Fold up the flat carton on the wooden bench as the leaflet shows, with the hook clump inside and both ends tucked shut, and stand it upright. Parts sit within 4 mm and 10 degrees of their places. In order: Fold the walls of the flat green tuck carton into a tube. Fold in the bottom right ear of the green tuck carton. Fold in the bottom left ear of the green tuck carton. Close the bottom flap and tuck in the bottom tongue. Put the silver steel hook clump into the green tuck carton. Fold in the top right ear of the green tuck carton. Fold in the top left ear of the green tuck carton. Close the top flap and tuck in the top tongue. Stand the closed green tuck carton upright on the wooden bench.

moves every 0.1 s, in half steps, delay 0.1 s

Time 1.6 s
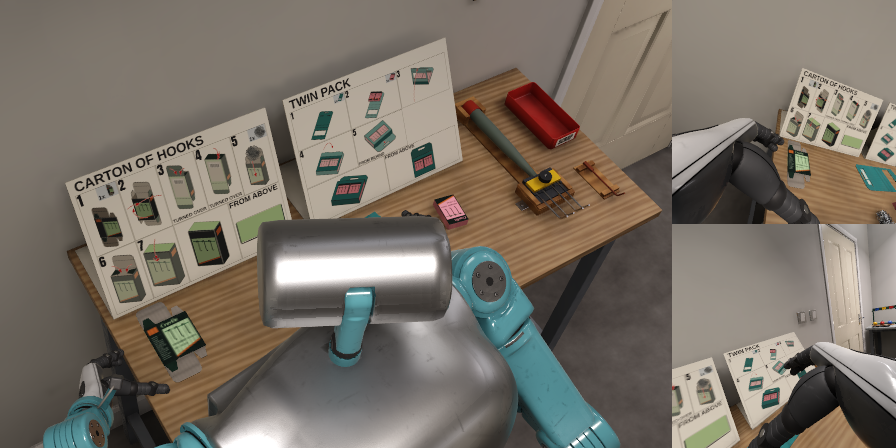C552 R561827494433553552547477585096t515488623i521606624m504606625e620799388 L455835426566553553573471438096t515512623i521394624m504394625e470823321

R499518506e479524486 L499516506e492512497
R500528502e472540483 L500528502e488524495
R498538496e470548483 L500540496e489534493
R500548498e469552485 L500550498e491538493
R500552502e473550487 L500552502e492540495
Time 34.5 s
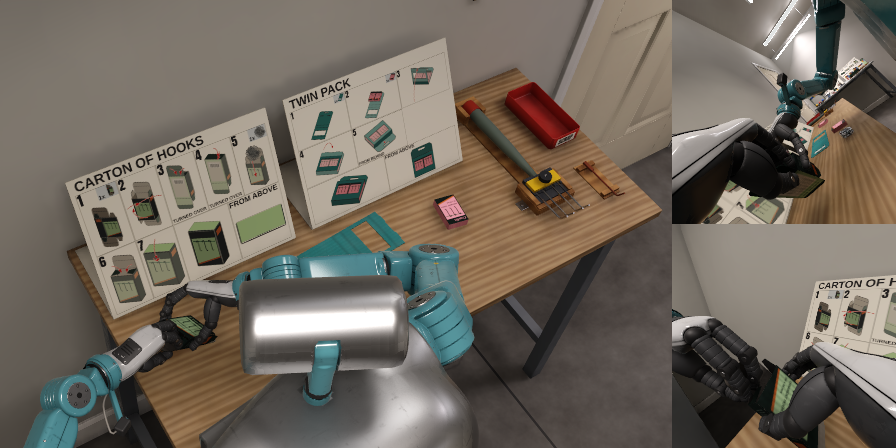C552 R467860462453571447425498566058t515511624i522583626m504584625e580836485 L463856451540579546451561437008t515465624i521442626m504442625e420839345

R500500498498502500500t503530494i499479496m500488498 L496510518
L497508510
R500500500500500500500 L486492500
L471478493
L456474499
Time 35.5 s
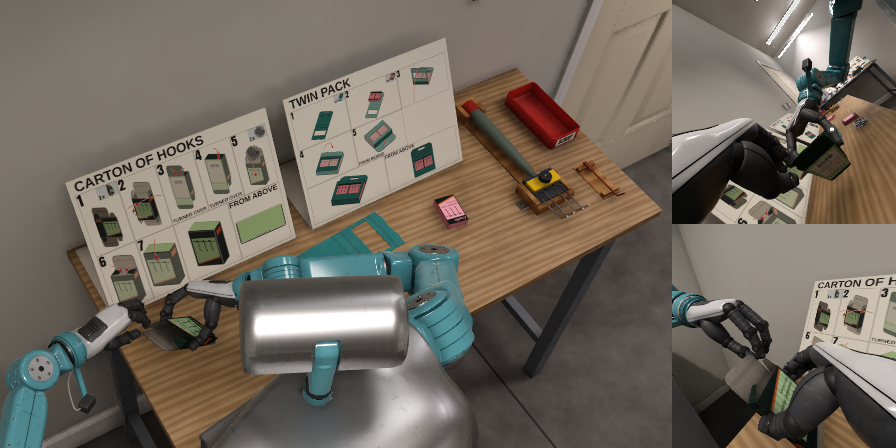C552 R467860462452570447425499566058t516511624i521583625m504584625e580836485 L449853459540579546451561437008t515465624i521442626m504442625e419838353

L528514497
L540506480
L541508476
L534510486
L523510496
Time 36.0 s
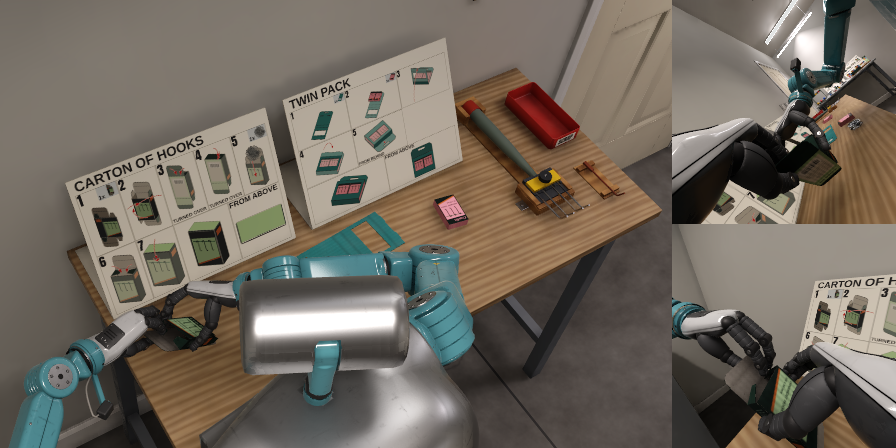C552 R467860462453570447425499566058t516510624i521583625m504583625e580836485 L457856456539579547451561437007t515465624i521442625m504443625e420839350

L514508498
L504488482m500498501
L493466467
L491456475496500502500
L499460494493500505500
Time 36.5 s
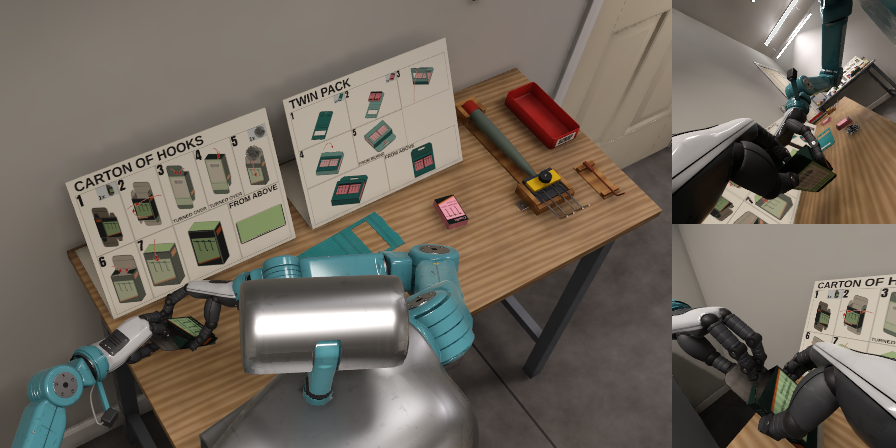C552 R467860462452570447425499566058t516510624i521583625m504583625e580836485 L458851452539580546451560437008t515465624i521442625m504441625e417836346

L509474513489500509500
L516490522487500509500
L518498522
L516502520498500502500
L511502511
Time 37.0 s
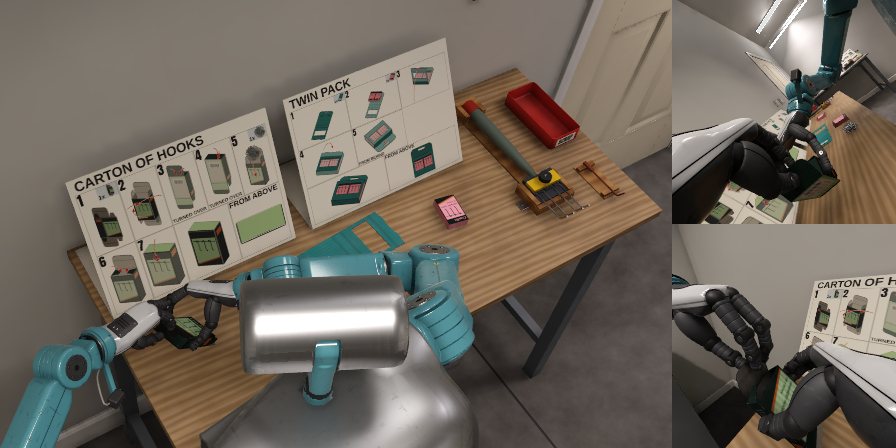C552 R467860462452570447425499566058t516510624i521583625m504583625e580836485 L461848456534585540448552432009t515465624i521442626m504441625e415833354

hold
hold
Lt500499501
hold
hold
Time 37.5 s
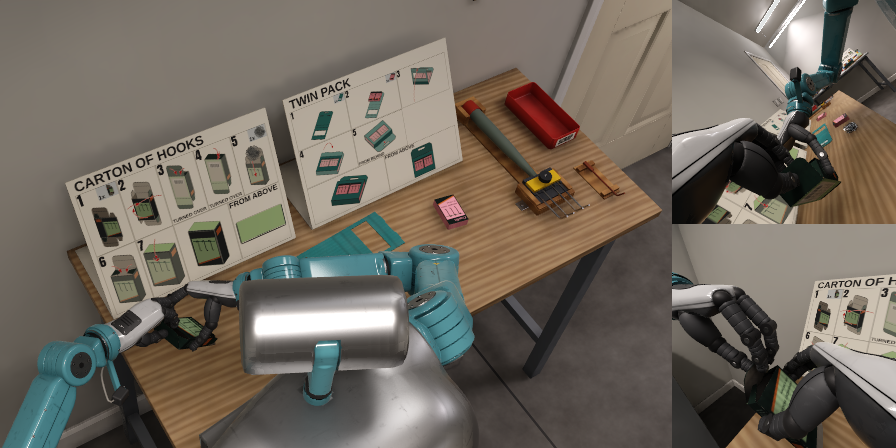C552 R467860462452570447425499566058t516510624i521583625m504583625e580836485 L462848456534585540448552432008t515465625i521442626m504441625e415833354

hold
hold
L511492513t501499499
L521486526502502498500
L523494529505502494500
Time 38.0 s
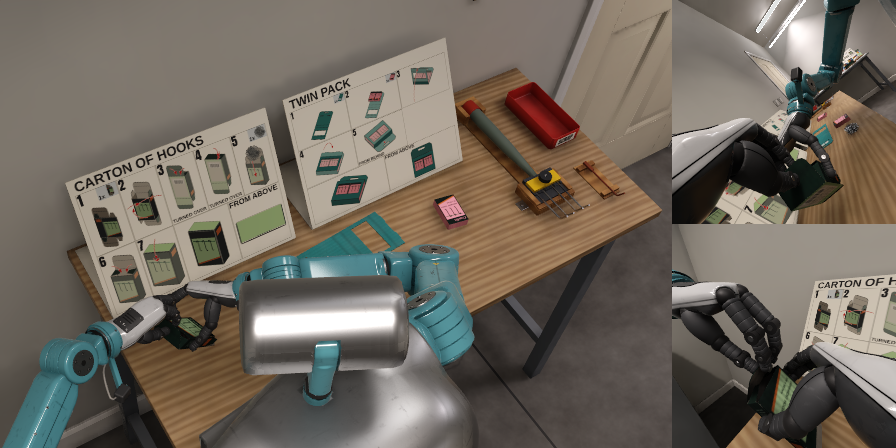C552 R467860462452570447425499566058t516510624i521583625m504583625e580836485 L464847459535585540448553433008t515464625i521442626m504441625e416833357

L518504522507500495500
L514510516m500501500
L511514511
Rt501531494 L509514509t499500500
L505512507t499501500
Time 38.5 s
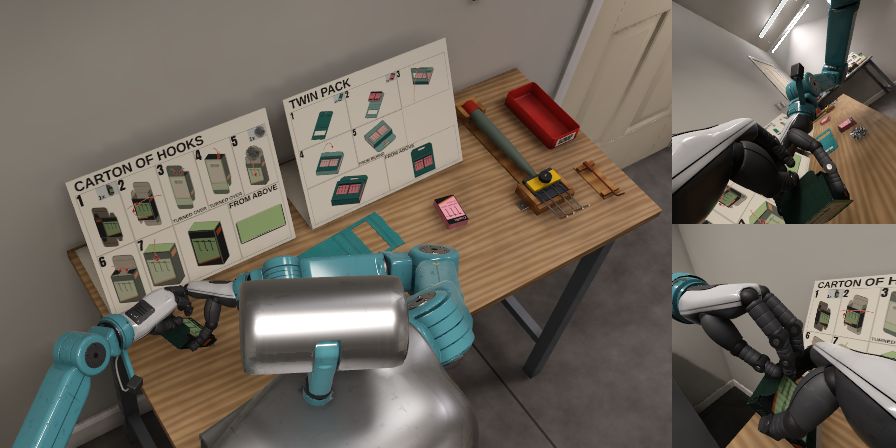C552 R467860462452570447425499566058t515510624i521583625m504583625e580836485 L468849463537583542449556435006t516463624i521442626m504442625e419836361

L502512504
L500510502t499503500
L500508500t499504501
L500506498t499505501
Lt499506502
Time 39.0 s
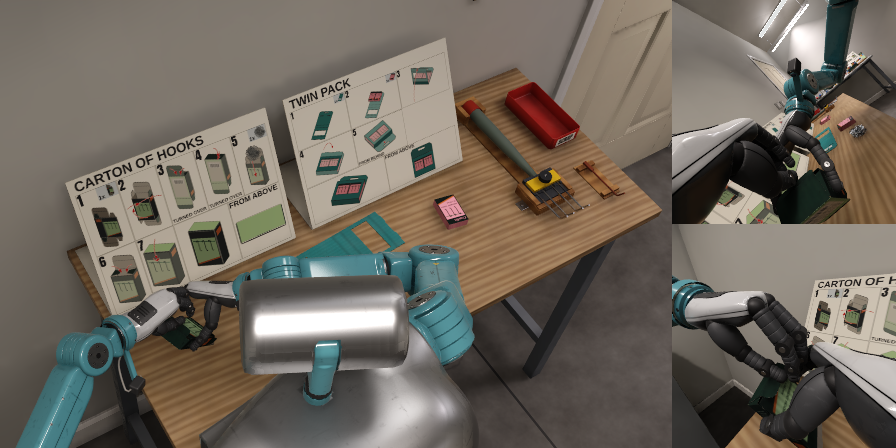C552 R467861462453570447425499566058t514511624i521583625m504584626e580836485 L468851464537583543449556435004t515461623i521442626m504442625e419837361

Lt499507502
Rt504531494
Lt499508502
L498498498t499508502
L496490496t499509502
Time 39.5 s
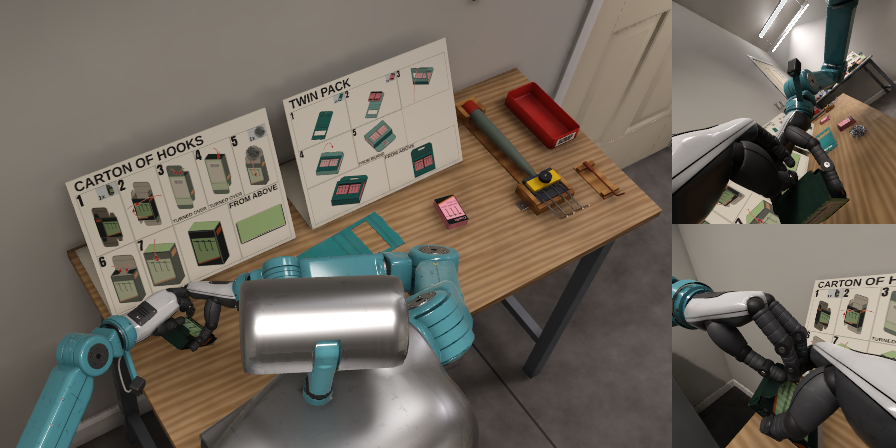C552 R467861462452570447425499566058t514511624i521583625m504584626e580836485 L468850464537583543449556435005t515462624i521442626m504442625e419836361

L493482491
L486476484t500507502
L480478478493500505500
L478482476485500510500t500502501
L482488478482502514500t500497499e474462501
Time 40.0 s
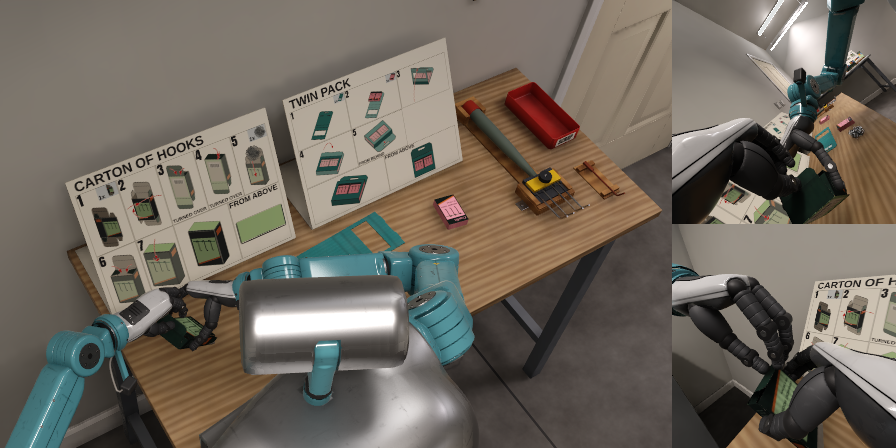C552 R467860462452570447425499566058t515511624i521583625m504584626e580836485 L464845459533586538447551432014t515471626i521442626m504442625e415832359

L486492482482502514500t501495499
L488492485485500512500t501495499
L489492487485500512500
L493494491t500498499
hold
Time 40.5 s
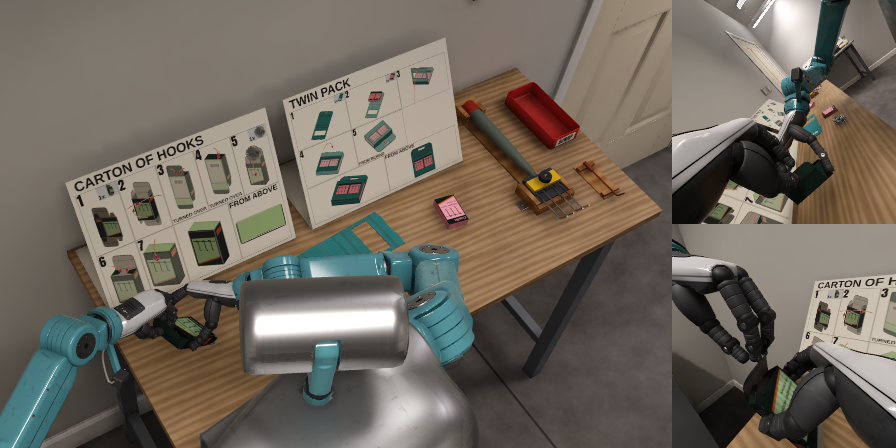C552 R467860462452570447425499566058t515511624i521583625m504584626e580836485 L460844455524594526442535426008t515465625i521442626m504442625e411825360

hold
Rt504531494i499479497
L500502500
L498506498
L498510496502498500500
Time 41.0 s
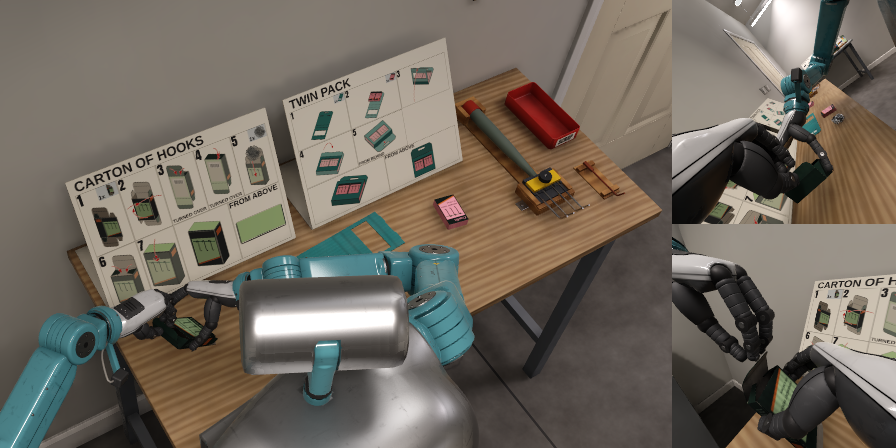C552 R467860462452570447425499566058t517511624i521583625m504583626e580836485 L460844454524594526442535427008t515465624i521442626m504442625e411825360

L498512496
L498514496
L500512500
Rt501531494 L502512500
L502514502502500498500
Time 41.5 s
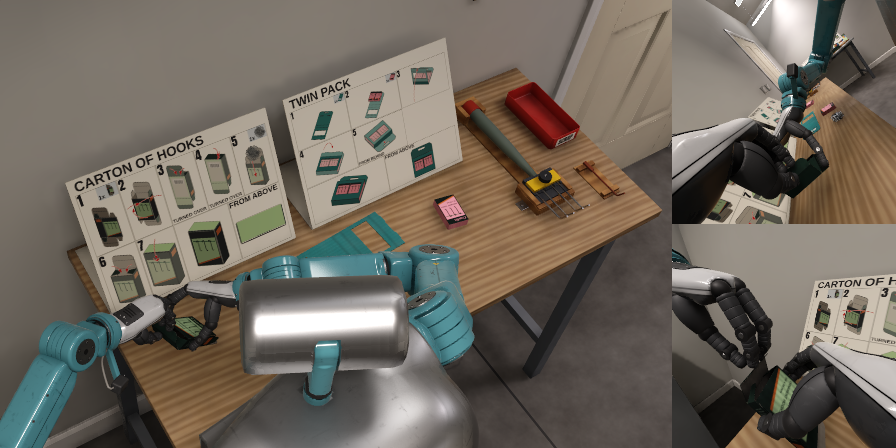C552 R467860462453570447425499566058t517511624i521583625m504583625e580836485 L460847454524593527443536426008t515465624i521441626m504442625e412826358

L504514502
L506514505502500498500
L507514509m500499500
L507512509
L505508507
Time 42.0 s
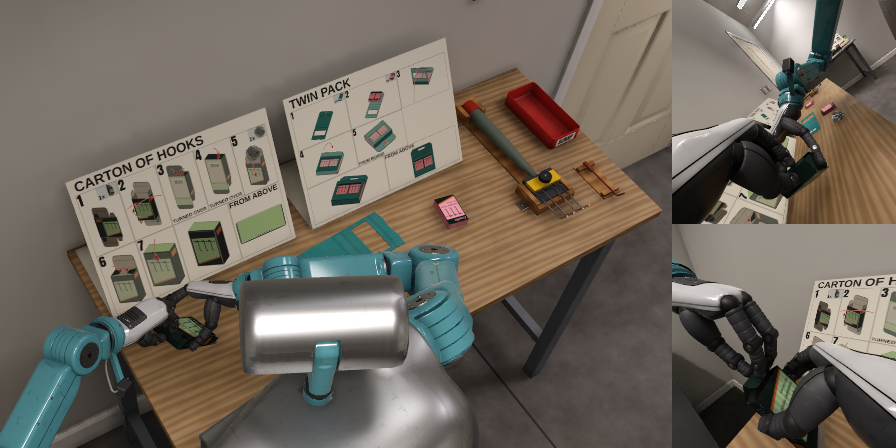C552 R467860462452570447425499566057t516511624i521583625m504583625e580836485 L462851456525593529443538427008t515465624i521442626m504441625e413829359

hold
hold
Rt500531494 L500502500
hold
hold
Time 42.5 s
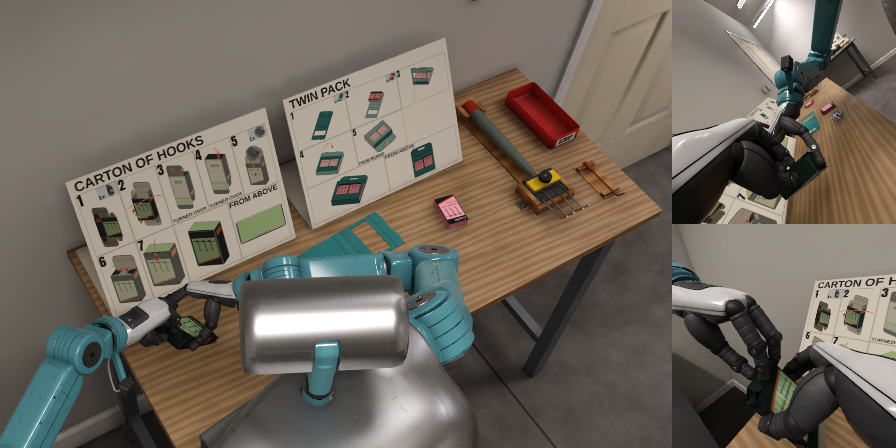C552 R467860462452570447425499566057t515511624i521583625m504584625e580836485 L462851456525593529443538427008t515465624i521441626m504441625e413829359

hold
Li499501499
hold
L500502500500500498500
L502504498502502496500
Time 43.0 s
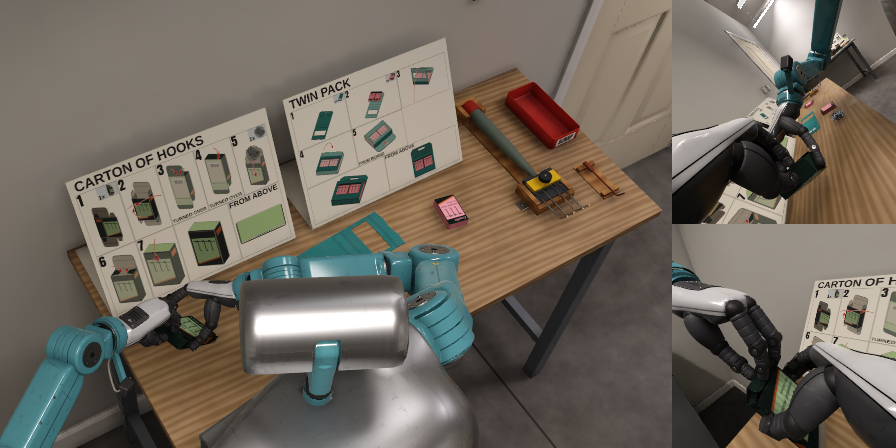C552 R467860462452570447425499566057t515511624i521583625m504584625e580836485 L462851456525592529443538427008t515465624i521442625m504441625e413829359

L502506496507502495500
L504506498509500493500m500501500
L504508496513500489500i501500500
L504508496520500484500
L502508496524500480500
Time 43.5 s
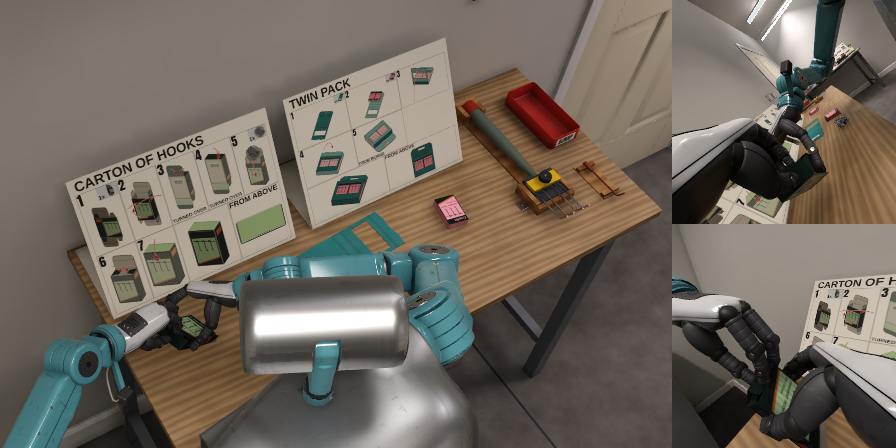C552 R467860462453570447425499566058t513511624i521583625m504584625e580836485 L463852456534586538447551432008t515465624i521441625m504441625e416834354

L500508496522500480500
Rt505531494 L500508498520498484500i500501500
L502504500515498488500
L502496502504500496500
L504486502491502507500t501500501i500501500
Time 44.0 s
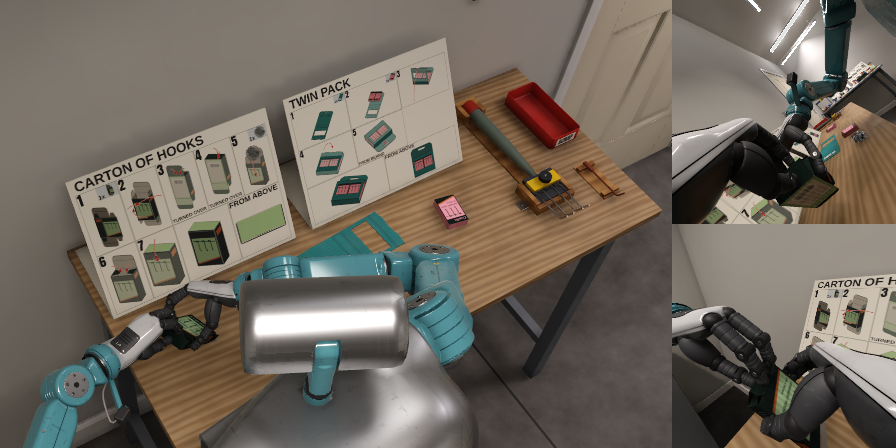C552 R467860462453571447425499566058t513511624i521583625m504584625e580836485 L464852456543575550454566440009t514465624i521441625m504441626e421840349

L506480505482502514500t501499501e465456526
L507480509480500514500e466454533
L509486509487500511500t502498500
L509498507493500505500t501497499
L510506505
